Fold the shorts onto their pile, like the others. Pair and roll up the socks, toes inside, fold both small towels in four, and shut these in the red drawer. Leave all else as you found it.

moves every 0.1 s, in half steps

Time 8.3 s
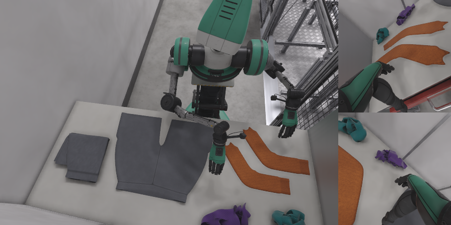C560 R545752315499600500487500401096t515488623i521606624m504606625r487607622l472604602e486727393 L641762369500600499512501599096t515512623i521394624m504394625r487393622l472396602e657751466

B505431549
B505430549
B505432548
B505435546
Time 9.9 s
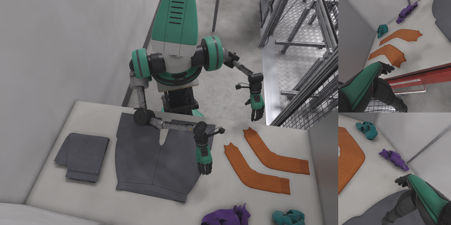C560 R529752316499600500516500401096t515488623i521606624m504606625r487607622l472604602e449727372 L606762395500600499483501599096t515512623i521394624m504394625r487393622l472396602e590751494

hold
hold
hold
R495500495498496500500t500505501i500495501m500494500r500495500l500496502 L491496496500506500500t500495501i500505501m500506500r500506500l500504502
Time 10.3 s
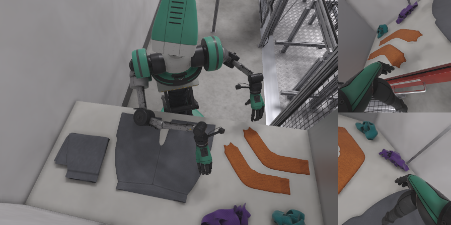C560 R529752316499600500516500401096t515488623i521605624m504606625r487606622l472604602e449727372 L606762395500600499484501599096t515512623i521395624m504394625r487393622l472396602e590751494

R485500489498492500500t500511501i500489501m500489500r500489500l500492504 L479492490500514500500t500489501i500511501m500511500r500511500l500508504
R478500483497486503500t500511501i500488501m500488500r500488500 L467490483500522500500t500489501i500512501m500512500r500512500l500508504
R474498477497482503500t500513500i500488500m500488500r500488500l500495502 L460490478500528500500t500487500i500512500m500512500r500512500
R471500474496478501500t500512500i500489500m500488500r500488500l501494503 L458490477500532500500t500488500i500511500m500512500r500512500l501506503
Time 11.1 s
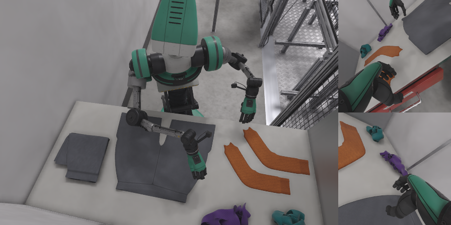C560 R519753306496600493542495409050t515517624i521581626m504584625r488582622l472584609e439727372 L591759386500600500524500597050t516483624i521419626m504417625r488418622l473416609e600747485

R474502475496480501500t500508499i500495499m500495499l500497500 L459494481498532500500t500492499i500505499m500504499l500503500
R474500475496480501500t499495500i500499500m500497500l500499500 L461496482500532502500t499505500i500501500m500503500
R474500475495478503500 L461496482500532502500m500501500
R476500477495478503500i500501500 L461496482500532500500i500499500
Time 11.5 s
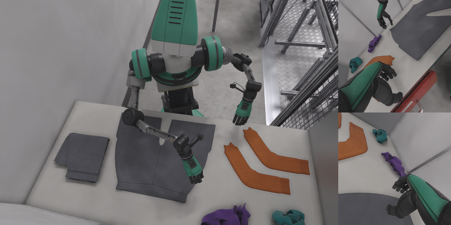C560 R513753301496599490555494417049t515515624i521579626m504579625r488580622l472582609e434726372 L582758382500600500546500589049t515485624i521421626m504420625r488420622l472418609e606744479

R476502477496480501500 L462496484498532500500
R476502475496480501500 L462496486498532500500
R478502474494480501500 L462498488500532502500
R478500474495480503500 L463498490500532502500
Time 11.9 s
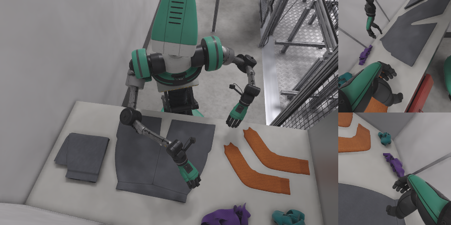C560 R509753296496599486567492426050t515514624i521580625m504579625r488580622l472582609e431726372 L574757380500600500565500576050t515486624i521420625m504420625r488420622l472418609e611740472

R478500476495480503500 L465498490500532502500
R481500478495480503500 L465500492500532500500
R480502476495480503500 L466500493500532500500
R480504476493480504500 L466500495498532502500
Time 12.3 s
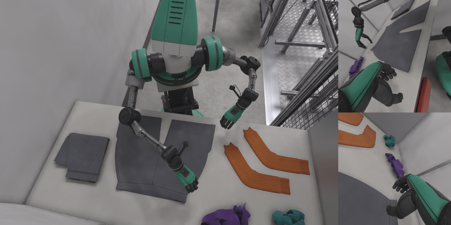C560 R504754290496598482577492437050t515514624i521580625m504579625r488580622l472582609e430725372 L567757378501600500581499558050t515486624i521420625m504420625r488420622l472418609e614737465

R480506476493482506500 L466502495498532502500
R483508477492482508500 L466504495500532500500
R484510477492482508500 L468506493500530500500
R483514479492482508500 L468508493500530502500
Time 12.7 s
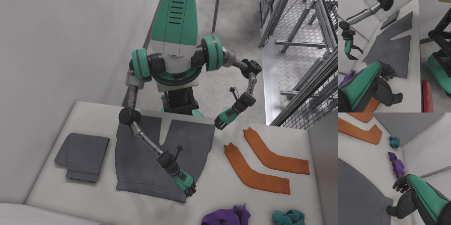C560 R501756285493597476585493448050t515514624i521580625m504579625r488580622l472582609e430724372 L560759377500600500592500539050t515486624i521420625m504420625r488420622l472418609e614737457

R483514477493482506500 L466510495500532502500
R485516479493482506500 L469510497500532500500
R485518479491482506500 L469512497498532500500
R485520479492482508500 L469512499500532500500
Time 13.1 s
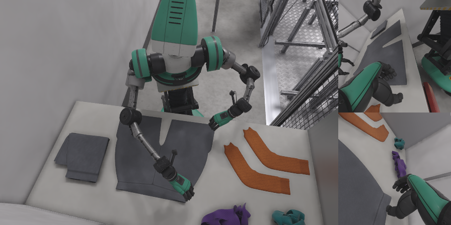C560 R497759281492595469592494460050t515514624i521580625m504579625r488580622l472582609e431723371 L553761376500600500599500516050t515486624i521420625m504420625r488420622l472418609e611741448

R484522477492482508500 L469514499500532500500
R487522478492482508500 L471516498500532502500
R487522478493482506500 L471516500500532502500
R487518480493482506500 L476514501500528500500
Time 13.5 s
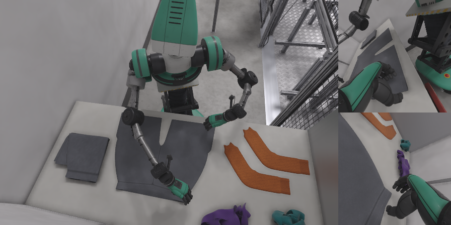C560 R494764276492593464596498473050t515514624i521580625m504579625r488580622l472582609e435723371 L547764376500600500600500493050t515486624i521420625m504420625r488420622l472418609e607744441

R490516484493486506500 L478514503500524500500
R491512488495490505500 L484510502500520500500
R494510493497492503500 L488508503500514500500
R499504496
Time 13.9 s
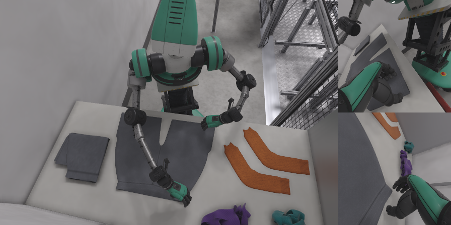C560 R493767273492591460598500480050t515514624i521580625m504579625r488580622l472582609e438722370 L544767376500600500598500480050t515486624i521420625m504420625r488420622l472418609e604745437

hold
R500498500 L500498500
hold
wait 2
R498504502 L498506498
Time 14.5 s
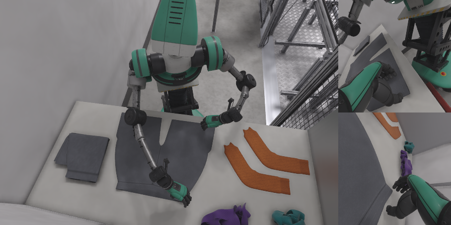C560 R493767273492591460598500480050t515514624i521580625m504579625r488580622l472582609e438722370 L544766376500600500598500481050t515486624i521420625m504420625r488420622l472418609e604745437

R497510503500498498500 L495512497
R497512503 L493514497
R497512503499500496500 L495512497
R499508504 L495510497
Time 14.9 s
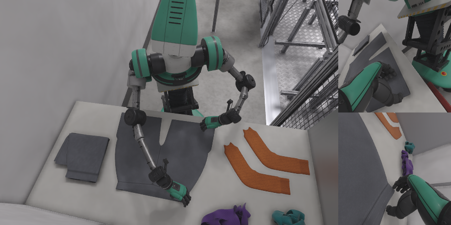C560 R492769274494591460598498481050t515514624i521580625m504579625r488580622l472582609e437723371 L543769375500600500598500481050t515486624i521420625m504420625r488420622l472418609e603746437

R499508504500498498500 L495508497
L498504498
L500502500
hold
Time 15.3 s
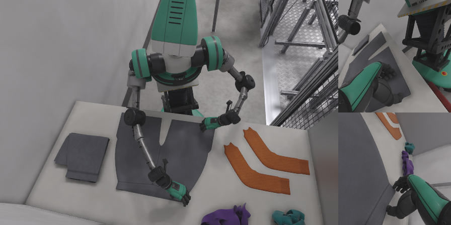C560 R492770274495591459598497482050t515514624i521580625m504579625r488580622l472582609e437724371 L543770375500600500598500481050t515486624i521420625m504420625r488420622l472418609e603747437

hold
R500500500
R500502498 L500502500
R500504498 L500504500
R500504498 L500506500
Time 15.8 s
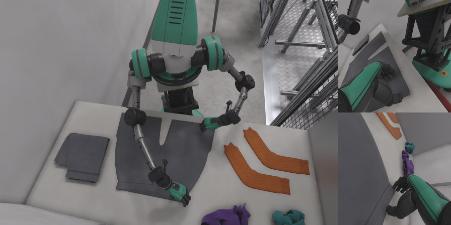C560 R492771274495591460598497482050t515514624i521580625m504579625r488580622l472582609e437724371 L543771375500600500598500481050t515486624i521420625m504420625r488420622l472418609e603747437

R500506498 L500506500
R500506498 L500506500
R499506496 L500504500
R499506496 L500506502
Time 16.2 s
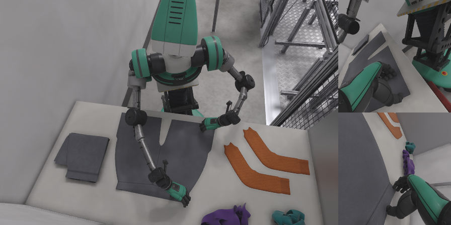C560 R492772273495591460598497482050t515514624i521580625m504579625r488580622l472582609e439724371 L543772375500600500598500481050t515486624i521421625m504421625r488420622l472418609e603747437

R499506496
R500506498
R502506498 L500506500m500500501
R500506498 Li500500501
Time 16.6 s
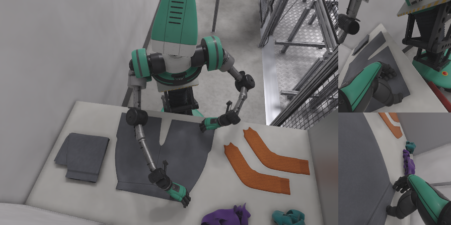C560 R492773273495591459598497482051t515514624i521579625m504579625r488580622l472582609e440724371 L543772375499600500598501481050t515486624i521421625m504421625r488420622l472418609e603747437

R500506498
Lm500499501
Rt501501501 Li500499500
Ri500500501
hold
Rt501504500i500497500m500497500r500497500l500497500 L500506500t500497500i500503500m500502500r500503500l500502500
R495508497t500505500i500494500m500495500r500495500l500495500 L498506500t500495500i500505500m500505500r500505500l500504500
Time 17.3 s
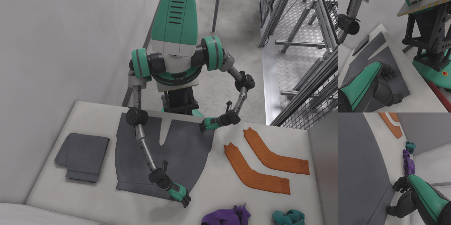C560 R492773273495591459598497482050t515514625i521579626m504579625r488580622l472581609e440724371 L543772375499600500598501481049t515486624i521422626m504422625r488420622l472419609e603747437

R493508497m500495500r500495500l500495500 L496506501i500505500r500505500l500504500
R494508499t500505500i500494500m500495500r500495500l500495500 Lt500496500i500505500m500505500r500505500l500504500
R494508499t500505500i500493500m500495500r500495500l500495500 L498506500t500496500i500505500m500505500r500505500l500504500
R492508500t500505500m500495500r500495500l500495500 L496506501t500496500i500506500m500505500r500505500l500504500
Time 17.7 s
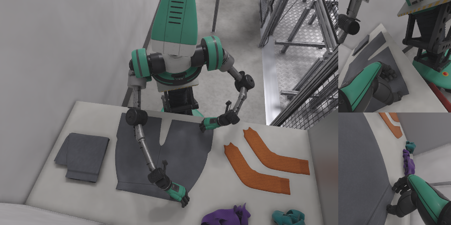C560 R492773273495591459598497482041t515517625i521573626m504573625r488574622l472575609e439724371 L542772375499600500598501481040t515481624i521426626m504426625r488426622l472423609e602747437

R492508500t500506500i500493500m500495500r500495500l500495500 L496506501t500496500i500506500m500505500r500505500l500505500
R492508500t500507500i500493500m500495500r500495500l500495500 L498506500t500496500i500506500m500505500r500505500l500505500
Rt501507499i500492499m500495500r500495500l500495500 L498506500t500496500i500506500m500505500r500505500l500505500
R493510497t501508499i500492499m500495500r500495500l500495500 L496506501t500496500i500506500m500505500r500505500l500505500
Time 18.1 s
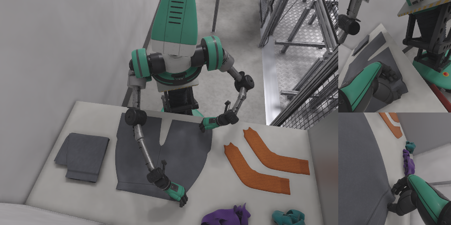C560 R490773273495591459598497482028t514523625i521566626m504566625r488567622l472568609e438725371 L540772375499600500598501481029t515477624i520432626m504432625r488433622l472430609e602747437

R491508498t501507499i500492499m500495500r500495500l500495500 L496506501t500495500i501506500m500505500r500505500l500505500
R490508500m500495500r500495500l500495500 L498508500t500495500i501506500m500505500r500505500l500505500
Rt500505500i500494500m500495500r500495500l500495500 L498508500t500495500i500507500m500505500r500505500l500506500
R491508498t500505500i500494500m500495500r500495500l500495500 L496506501t500495500i500507500m500505500r500505500l500506500
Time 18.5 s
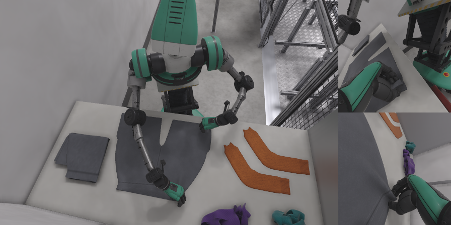C560 R489773273496591459598497482016t515529624i521559626m504559626r488560622l472562609e437725371 L539772375499600500598501481018t515471624i521439626m504438625r488440622l472437609e602748436

R491510498t500505500i500494500m500494500r500495500l501495500 L496506501t500495500i500507499m500505500r500505500l500506500
R489510498t500506500i500493500m500494500r500494500l501495500 L496508501t500495500i500508499m500505500r500505500l500506500
R492510500t500506500m500494500r500494500l500495500 L496506501t500494500i500507499m500505500r500505500l501506500
R490510500t500506500i500498499m500494500r500494500l500495500 L496506501t500493500i500501500m500505500r500505500l501506500
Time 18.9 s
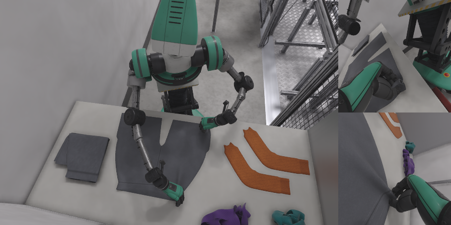C560 R489773273496591459598497482005t515533625i521555627m504553626r488554622l472556609e436725372 L538772376500600500598500481009t514469625i521445626m504444626r488446622l472444610e601748436

R490510500t500507499i500499498m500494499r500494500l500495500 Lt501491499m500506500r500506500l500506500
Rt500508499l500495500 L498506502t501496499m500506500r500506500l500505500
Rt501512496i500489496 Lt501487496i500506498m501503498l500502500
Rt503526489i499480493m501492495 Lt503473490i499514495m501506496l500501500
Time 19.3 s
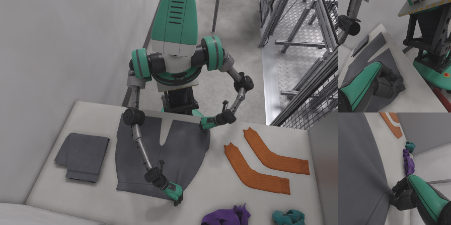C560 R488773274496591459598497482003t515535625i521556626m504551627r488548622l472550609e435726372 L538772376500600499598500481005t515466625i521445626m503447626r487452622l472451610e601748436

Rt505538481i497473489m501488493 L502506500t505461481i499520491m501509494
Rt505541478i495475488m501487492r500499500 L502506500t506459478i498522489m501511494
Ri493478489
Rt506541478i495477488
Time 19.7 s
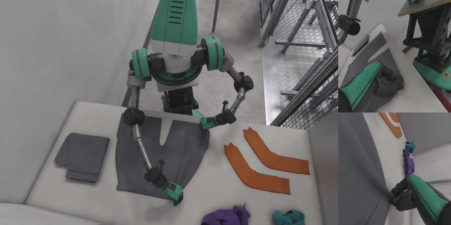C560 R488772274496591459598497482001t514535625i522551626m505552626r488547622l472549609e435726372 L538772376500600499598500481000t515461624i521447626m504447625r487452622l472451610e601748436

Ri497476488m500486492
hold
hold
Ri497476488
hold
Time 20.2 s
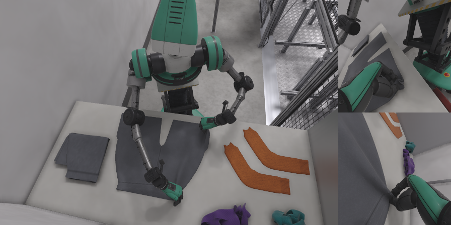C560 R488772274496591459598497482001t515535625i521551626m508552626r488547622l472549609e435725372 L538772376500600499598500481000t516461624i522447626m504447625r487452622l472451610e601748436

R496506499 L498496502
R496502499 L497484503
R494494499 L492468502
R492486502m497486493 L488452503
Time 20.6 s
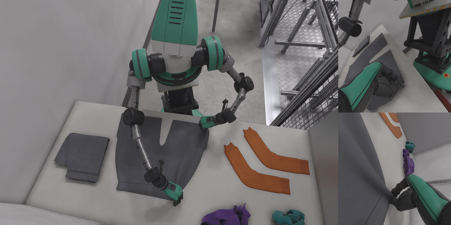C560 R487771274495591460598497482001t515535625i522551626m508551626r488547622l472549609e435725372 L537767376500600500598500481000t516460624i522447626m504446625r487452622l472451610e601748435

R492480502 L482444504
R492478502 L479444505500502500500
R490478500 L479446505
R490478500 L477448505502500498500
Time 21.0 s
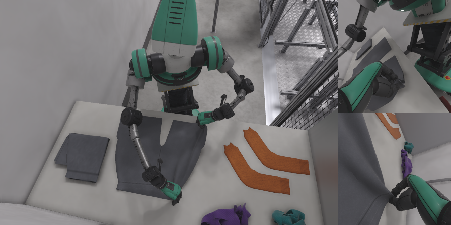C560 R486767274495591460598497482001t515535625i522551626m508551627r488547622l472549609e432725372 L533756377500600500598500480000t516460624i522447626m504446625r487452622l472451610e600746429

R492478502 L473448506501500496500e493480463
R490478502 L469448507499500494500e499468459
R488480503 L469450507499500494500e496468458
R488480503500500498500 L467452508499500494500e494468456
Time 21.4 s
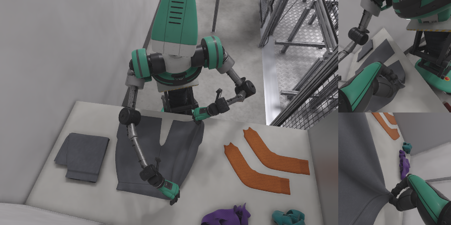C560 R483763275495591459598497482001t515535625i522551626m508551627r488547622l472549609e430723372 L526746378505600499598495480000t516460624i522447626m504446625r487452622l472451610e598740420

R488482503 L465454508499500494500e492464457
R486482501 L463456507499500494500e488464456
R486482501 L461458507499500494500e484464456
R486482503500500498500 L457460510499500496500e484460456
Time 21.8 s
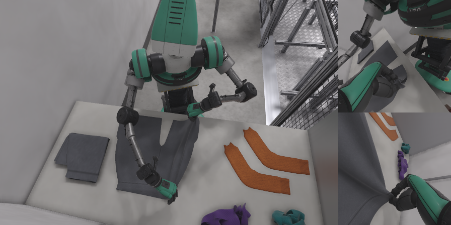C560 R481759275496591459598496482001t515535625i522551626m508551627r488547622l472549609e427723372 L519737380509600498597491480000t516460624i522447626m504446625r487452622l472451610e596733411

R484480504 L455460510499500494500e478460458
R482484504500498498500 L455464508499500494500e468468458
R484484504500498498500 L453464509499500494500
R482488504500498498500 L451468511499498494500e466466461
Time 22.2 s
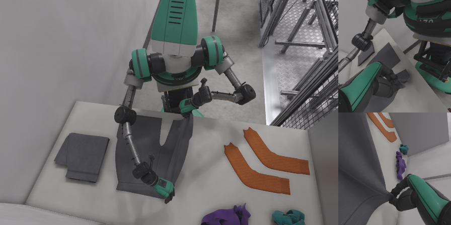C560 R478756276498591459598495483001t515535625i522551626m508551627r488547622l472549609e424723373 L509729382514599498597486480000t516460624i522447626m504446625r487453622l472451610e590726402

R484486504 L455470510e474454465
R486488503500498498500 L459476509499500496500e477460472
R490490502 L469482507
R490494502500500498500 L477488505500500498500
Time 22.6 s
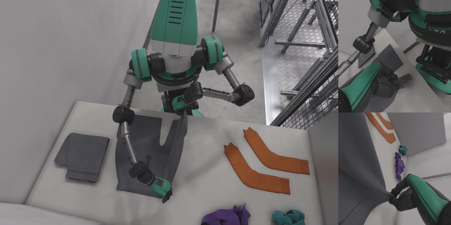C560 R475753276499591458598493484001t515535625i522551626m508551627r488547622l472549609e421722374 L502725383517599497597483480000t516460624i522447626m504446625r487453622l472451610e584718396

R494498501 L488494503
hold
L500498500
hold
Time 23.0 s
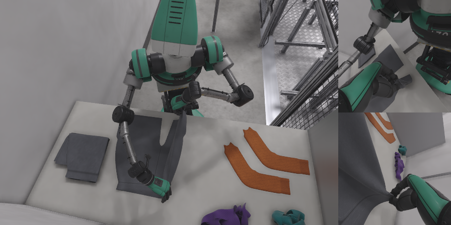C560 R475753276500591458598493483001t515535625i522551626m508551627r488547622l472549609e421722374 L500724383517599497597483480000t516460624i522447626m504446625r487453622l472451610e583718395

hold
hold
R500498500 L498490502
R500496500 L497480503
R500494500 L492468502
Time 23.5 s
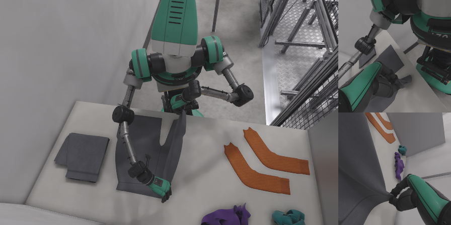C560 R475753276500591458598493483001t515535625i522551626m508551627r488547622l472549609e421722374 L500722384517599497597483480000t516460624i522447626m504446625r487453622l472451610e582717394

R498494502 L490460502
R498494502 L491458504498500498500
R498494500502500498500 L493464504e498464490
L495472503e505462495
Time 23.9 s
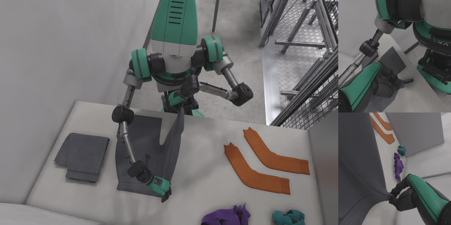C560 R474752277501591459598492483001t515535625i522551626m508551627r488547622l472549609e420722374 L498714384517598496596482480000t516460624i522447626m504446626r487452622l472451610e579711392

R498498500500498500500 L497480503e505470497
R500498500 Le504484499
hold
hold
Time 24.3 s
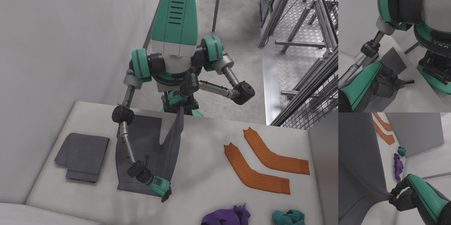C560 R475751277501591459598492484001t515535625i522551626m508551627r488547622l472549609e420722374 L498713384517598496596482480000t516460624i522447626m504446626r487452622l472451610e580707391

L501498504
B498496500
B495488500
L497498503500500500500 B492478500
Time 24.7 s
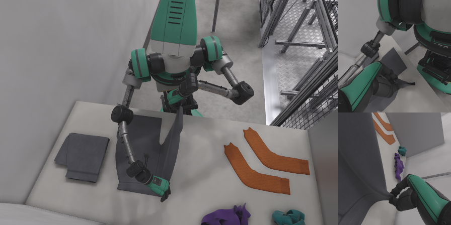C560 R473751277500591459598492484001t515535625i522551626m508551627r488547622l472549609e418722374 L496713384517599496597483480000t516460624i522447626m504446626r487452622l472451610e578707392

B488469500
B485462500
B483457501
B482454501
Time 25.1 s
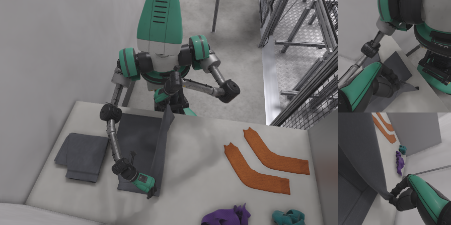C560 R455751281501591459598492484001t515535625i522551626m508551627r488547622l472549609e403722377 L478712388517598496597483481000t516460624i522447626m504446626r487452622l472451610e563707395

B481454500
B482456500
B484461500
B487467500
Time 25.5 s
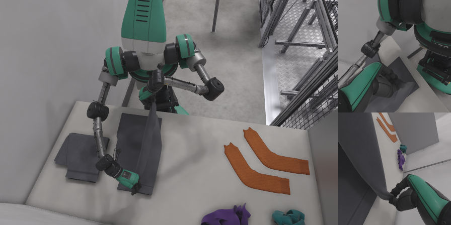C560 R438751285501591459598492484001t515535625i522551626m508551627r488547622l472549609e384722381 L461712392517598496596482481000t516460624i522447626m504446626r487452622l472451610e544707399

B491476500
B495486501
hold
hold
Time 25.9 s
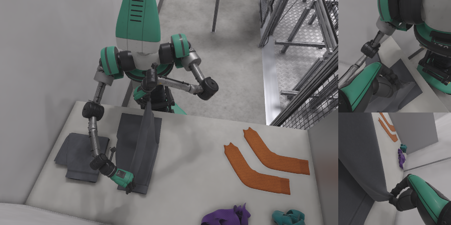C560 R431751286501591459598492484001t515535625i522551626m508551627r488547622l472549609e377722383 L453712393517598496596482481000t516460624i522447626m504446626r487452622l472451610e537707401

hold
hold
hold
R496500499
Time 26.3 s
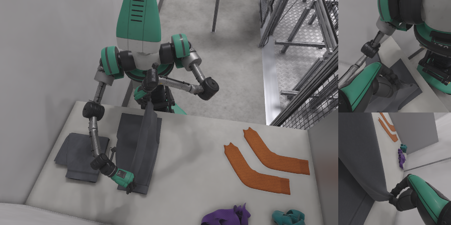C560 R431751286501591459598492484001t515535625i522551626m508551627r488547622l472549609e377722383 L454712393517598496597482481000t516460624i522447626m504446626r487452622l472451610e537707401

hold
hold
hold
hold
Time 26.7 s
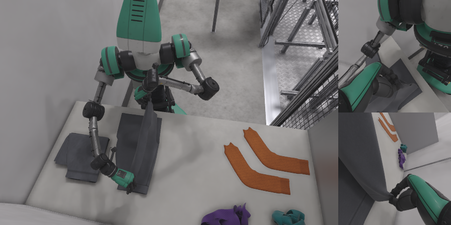C560 R432751286501591459598492484001t515535625i522551626m508551627r488547622l472549609e377722383 L454712393517598496597483481000t516460624i522447626m504446626r487452622l472451610e537707401

R500498500 L498500500
hold
R500500500
hold
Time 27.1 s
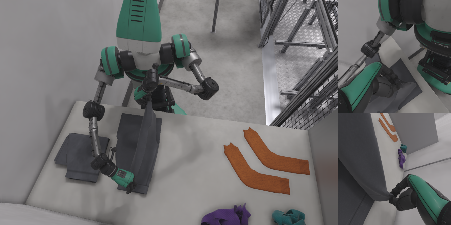C560 R432751286501591459598492484001t515535625i522551626m508551627r488547622l472549609e377722383 L454713393517598496597483481000t516460624i522447626m504446626r487452622l472451610e537707401

L509500502
R500502498 L518502500
R502506498 L530508497
R502508498500500498500 L540516495
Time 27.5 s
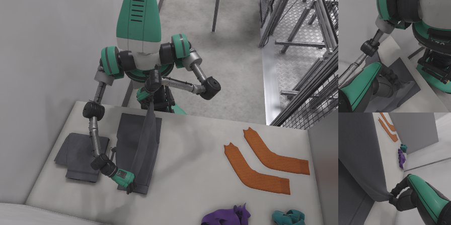C560 R432752286501591459598492484001t515535625i522551626m508551627r488547622l472549609e377722383 L458714392517598496597483481000t516460624i522447626m504446626r487452622l472451610e539708402

R498512500499500496500 L528526498500500498500
R494512501497498495500 L505536503501500494500
R490512500497498495500 L481542506500500492500
R490510500499498494500 L469542509498500492500
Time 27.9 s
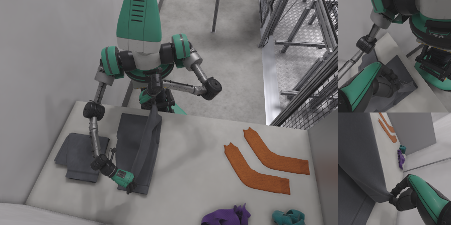C560 R431754286505591458598488485001t515535625i522551626m508551627r488547622l472549609e376724384 L459721392521598496596479481000t516460624i522447626m504446626r487453622l472451610e541711404

R492512500499498494500 L467540509498500492500
R492512502499498496500 L467540509498500492500
R492510502499498496500 L467538507499500494500
R492508502499496494500 L465536508497500495500
